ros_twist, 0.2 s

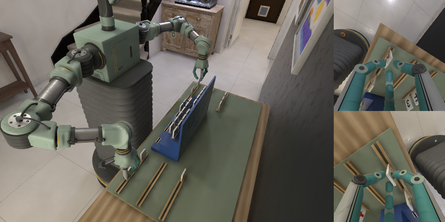R 389 -386 66, 5 0 -100, -49 87 -2, 20, tips 0 -18 146, 16 9 147, -16 9 147. L 390 441 88, 5 0 -100, 50 86 3, 20, tips 0 18 146, 15 -9 146, -15 -9 146. Base. Camera 704 -700 804, -33 67 -67, 88 48 4

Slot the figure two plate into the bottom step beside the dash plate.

right_twist: {linear: {x: 0.000, y: 0.000, z: 0.000}, angular: {x: 0.00, y: 0.00, z: 0.00}}
right_gripper: {position: 0.019}
right_thumb: {thumb_x: 0.000, thumb_y: 0.000, thumb_z: 0.000}
right_index: {index_x: -0.010, index_y: -0.006, index_z: 0.000}
right_middle: {middle_x: 0.007, middle_y: -0.004, middle_z: 0.004}
left_twist: {linear: {x: 0.000, y: 0.000, z: 0.000}, angular: {x: 0.00, y: 0.00, z: 0.00}}
left_gripper: {position: 0.020}
left_thumb: {thumb_x: 0.000, thumb_y: 0.000, thumb_z: 0.000}
left_index: {index_x: 0.000, index_y: 0.000, index_z: 0.000}
left_middle: {middle_x: 0.000, middle_y: 0.000, middle_z: 0.000}
cmd_vel: {linear: {x: 0.000, y: 0.000}, angular: {z: 0.00}}
